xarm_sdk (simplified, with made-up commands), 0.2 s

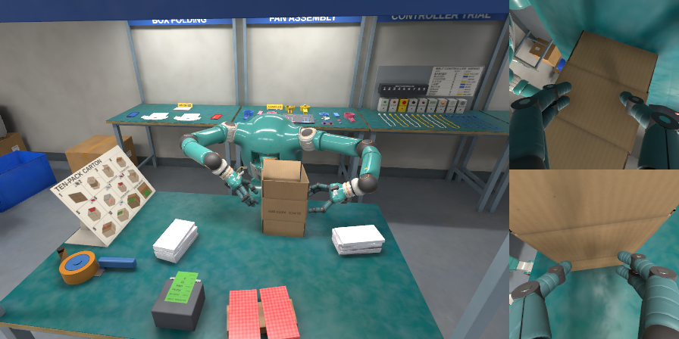R 590 45 134, -13 70 -71, 99 17 -1, 66, tips 0 -42 146, 12 42 147, -12 40 147. L 559 281 129, -4 -87 -50, 92 16 -35, 72, tips 0 47 146, 12 -41 146, -12 -44 147. Base. Camera 1513 285 765, -86 -22 -46, -24 97 -1
right.set_servo_cartesian([589.6, 45.1, 133.8, -179.1, -45.2, 99.0])
right.set_gripper_position(446)
right.move_thumb(0.0, -42.0, 145.5)
right.move_index(11.5, 42.0, 147.3)
right.move_middle(-11.5, 40.4, 146.7)
left.set_servo_cartesian([558.5, 281.3, 128.7, -144.6, 52.4, 129.2])
left.set_gripper_position(485)
left.move_thumb(0.0, 46.7, 145.6)
left.move_index(11.5, -40.5, 146.4)
left.move_middle(-11.5, -44.3, 146.8)
base.move(0.0, 0.0, 0.0)

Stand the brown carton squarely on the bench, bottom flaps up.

right.set_servo_cartesian([590.6, 38.6, 135.8, -179.0, -45.2, 99.1])
right.set_gripper_position(448)
right.move_thumb(0.0, -42.4, 145.5)
right.move_index(11.5, 41.1, 146.3)
right.move_middle(-11.5, 41.0, 147.2)
left.set_servo_cartesian([557.2, 289.0, 130.7, -144.6, 52.4, 129.2])
left.set_gripper_position(452)
left.move_thumb(0.0, 43.3, 145.6)
left.move_index(11.5, -41.0, 146.4)
left.move_middle(-11.5, -42.1, 146.9)
